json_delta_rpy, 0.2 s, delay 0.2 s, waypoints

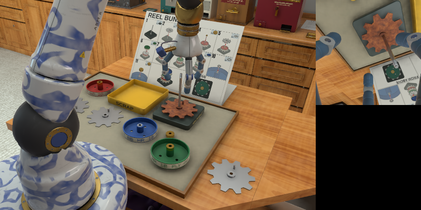R 517 -10 176, 4 4 -100, 74 67 5, 87, tips 0 -52 147, 45 26 147, -45 26 147. Base. Camera -165 -411 572, 69 50 -53, 59 -80 1

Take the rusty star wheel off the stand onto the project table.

{"arm": {"position": {"x": 0.1, "y": 0.1, "z": -45.2}, "thumb": {"thumb_x": 0.0, "thumb_y": 0.6, "thumb_z": -0.7}, "index": {"index_x": 0.1, "index_y": -0.1, "index_z": -0.2}, "middle": {"middle_x": -0.2, "middle_y": 0.2, "middle_z": -0.3}}, "base": {"forward": 0.6, "left": 0.0, "turn_left": 0.0}}
